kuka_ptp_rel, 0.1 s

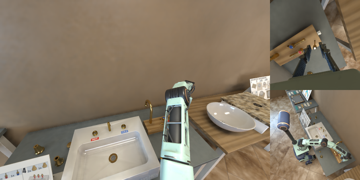R joints 30 65 -33 50 32 72 -41, 525 -454 141, 1 1 -100, -25 -97 -1, 36. Torso joints 324. Base. Camera 7 110 764, 83 -24 -51, -28 -96 0

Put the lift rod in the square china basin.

PTP_REL {A1 0.00, A2 0.08, A3 0.03, A4 0.03, A5 0.01, A6 -0.09, A7 0.00}
